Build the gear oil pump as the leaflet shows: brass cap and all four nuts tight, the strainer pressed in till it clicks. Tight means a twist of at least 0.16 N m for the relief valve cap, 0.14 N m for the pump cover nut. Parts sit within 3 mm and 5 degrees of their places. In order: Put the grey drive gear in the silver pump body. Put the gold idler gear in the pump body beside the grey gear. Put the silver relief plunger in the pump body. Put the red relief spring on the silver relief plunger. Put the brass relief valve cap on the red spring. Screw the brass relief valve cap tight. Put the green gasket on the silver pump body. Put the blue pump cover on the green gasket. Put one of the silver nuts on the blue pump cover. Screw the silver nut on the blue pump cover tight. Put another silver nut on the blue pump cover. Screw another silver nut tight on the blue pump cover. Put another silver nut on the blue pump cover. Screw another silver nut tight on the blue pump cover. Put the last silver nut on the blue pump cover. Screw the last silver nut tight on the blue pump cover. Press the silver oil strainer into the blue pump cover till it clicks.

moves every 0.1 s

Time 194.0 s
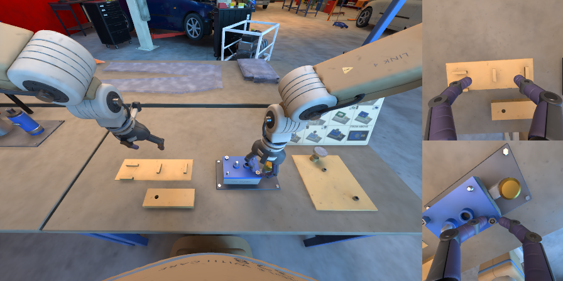C548 R540609311500600500588500452019t500482646i500518647e581505294 L445593326500595531600500498071t500545646i500456647e401501287 E500548

R500498498501441500500
R500499498500442500500
R500499499500442500500e502503501
R501498500500443500500
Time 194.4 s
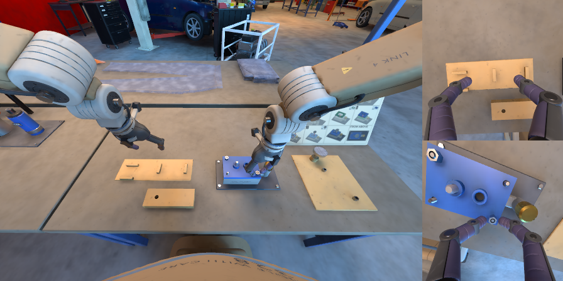C548 R540609311500600500592500539019t500482646i500518647e581505294 L445593326500595531600500498071t500545646i500456647e401501287 E500548

R501499499500442500500
R500499499500444500500
R500498499500466500500
R500498499500488500500
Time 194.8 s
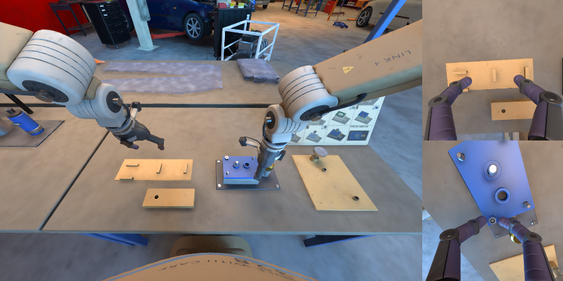C548 R540609311500600500543500590019t500482646i500518647e580503294 L445593326500595531600500498071t500545646i500456647e401501287 E500548

hold
hold
R501499499500501500500t500505500i500495500
R501499499500502500500
Ri500495500
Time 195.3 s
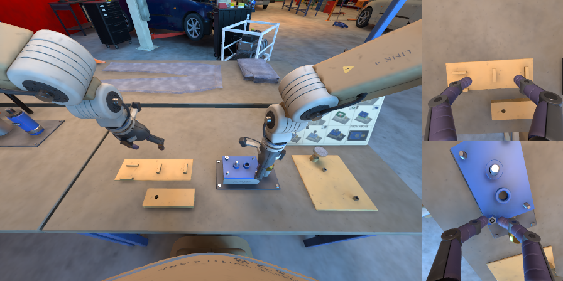C548 R540609311500600500542500591015t500484646i500516647e580503294 L445593326500595531600500498071t500545646i500456647e401501287 E500548

R500499499500502500500t500500501i500495500
Rt500499500i500495500
R500499499500501500500t500505498i500493497
R500499498500502500500t500516493i500480490
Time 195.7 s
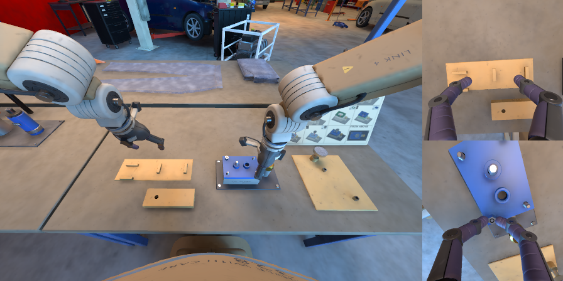C548 R540609311500600500544500590010t500485646i500512647e580504294 L445593326500595531600500498071t500545646i500456647e401501287 E500548

R500499498500506500500t500525487i500468480
R500499499500524500500t500526486i500465477
R500499499500544501500i500464477
R501501498500554501500t500519490i500469481
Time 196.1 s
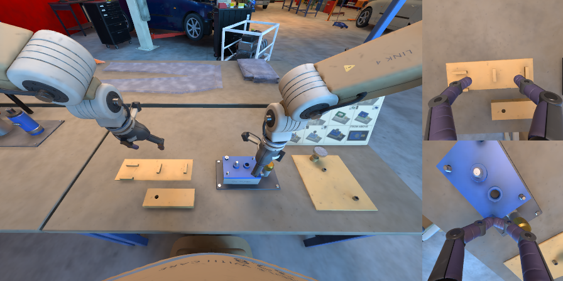C548 R540608311500600500573500569000t500494643i500507644e581505294 L445593326500595531600500498071t500545646i500456647e401501287 E500548

R501502498500556500500t500518490i500470481
R500502498500556500500i500469480e501508504
R500502498500556500500
R500502498500556500500
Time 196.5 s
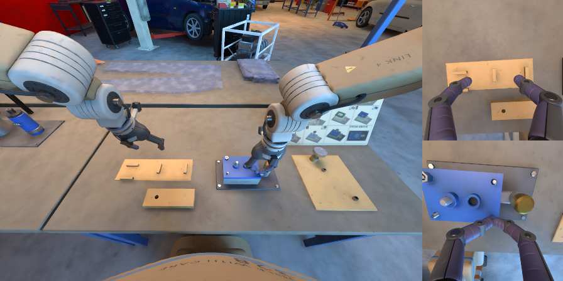C548 R540608311500600500600500491000t500494643i500507644e583508295 L445594326500595531600500498071t500545646i500456647e401501287 E500548

R500502498500555500500
R500502499500556500500
R500502499500556500500e501508503
R500502499500556500500
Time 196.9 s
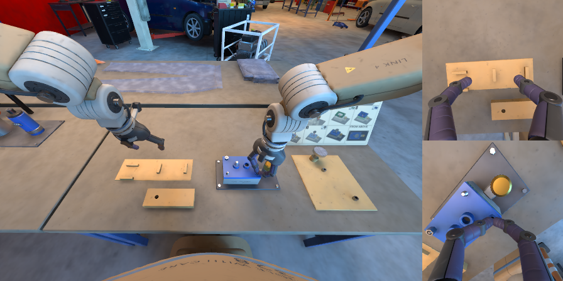C548 R540608311500600500568500427000t500494643i500507644e585511297 L445594326500595531600500498071t500545646i500456647e401501287 E500548

R500502499500556500500
R500502500500556501500
R500502500501557500500e502509503
R500502500501556500500
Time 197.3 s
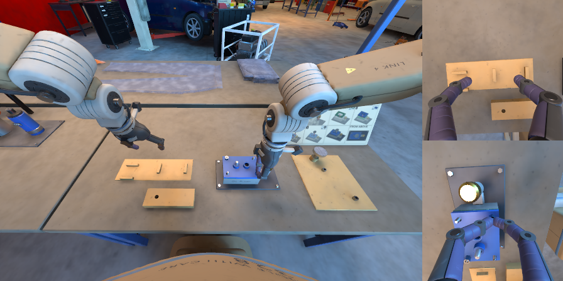C548 R540608311500600500479500402000t500494643i500507644e586514298 L445593326500595531600500498071t500545646i500456647e401501287 E500548

R500502500500555500500
R501502500500556500500e501507502
R501502500500555500500
R501502500501556500500e498499500
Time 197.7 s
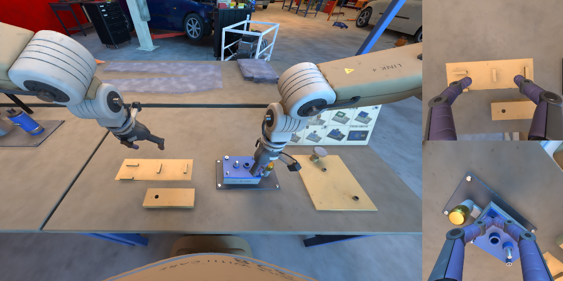C548 R540608311500600500420500440000t500494643i500507644e587517298 L445593326500595531600500498071t500545646i500456647e401501287 E500548

R501503500501557500500
R502502500500557500500
R502503500500555501500e500501500
R502503500501556500500
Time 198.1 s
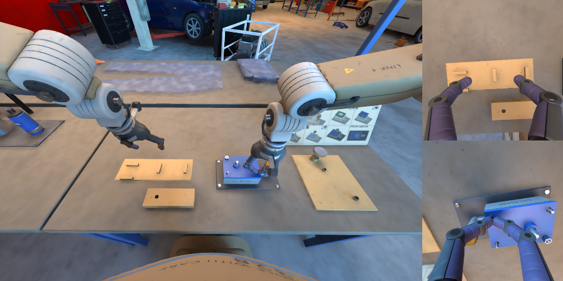C548 R540608311500600500405500530000t500493643i500507644e587516298 L445593326500595531600500498071t500545646i500456647e401501287 E500548

R502503499500553500500e500503501
R502503499500534500500
hold
R503503500
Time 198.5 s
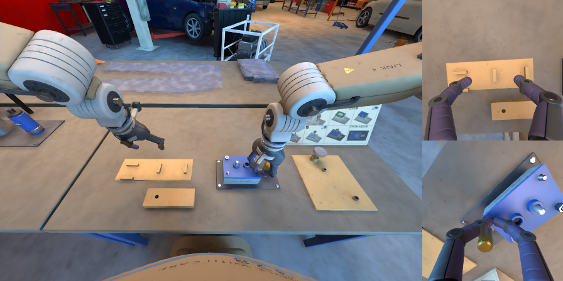C548 R540608311500600500430500572000t500493643i500508645e587516298 L445593326500595531600500498071t500545646i500456647e401501287 E500548

hold
Rt500519489i500468479
Rt500512493i500477486
Rt500499499i500495496
Rt500489502i500509501
Rt500488503i500512502
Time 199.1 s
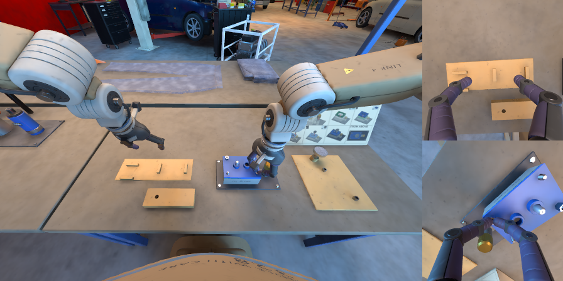C548 R540608311500600500431500572002t500491642i500510644e587516298 L445593326500595531600500498071t500545646i500456647e401501287 E500548

Rt500486505i500513503
Rt500487504i500507502
Rt500497501i500502501
Rt500502500i500499500
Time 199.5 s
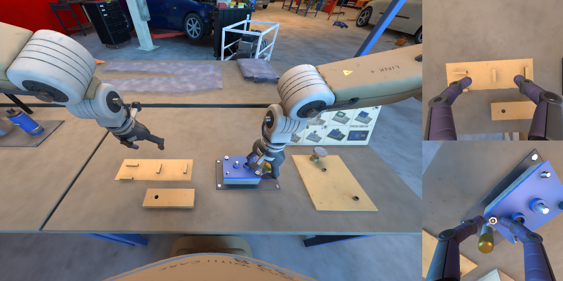C548 R540609311500600500431500572026t500477647i500520647e587517298 L445593326500595531600500498071t500545646i500456647e401501287 E500548

Rt500504499
R500498499
R500492499
R502485499
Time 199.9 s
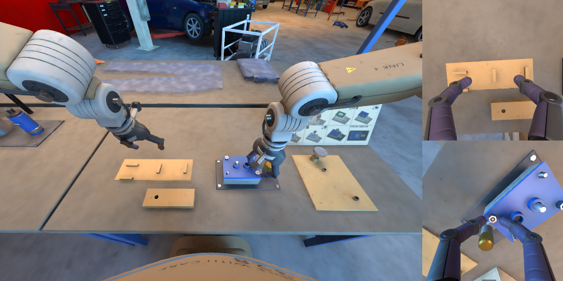C548 R540607311500600500431500572021t500481646i500519647e587516297 L445593326500595531600500498071t500545646i500456647e401501287 E500548

R507478500500496500500
R516475501500491500500e512477487
R529480503500484500500e520479484
R541488505500477500500e530489483
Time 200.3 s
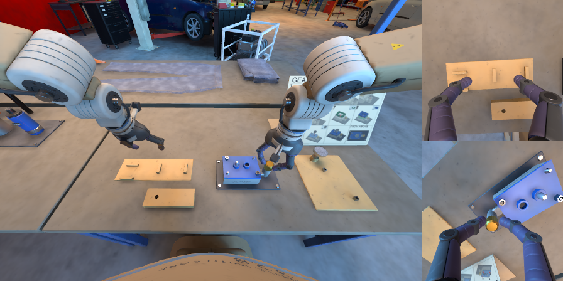C548 R550598313500600501419500558021t500481646i500519647e593508292 L445593326500595531600500498071t500545646i500456647e401501287 E500548

R549495507499472500500e535498483
R552498507499470500500e533501482
R554498507500469499500
R554498507501469499500
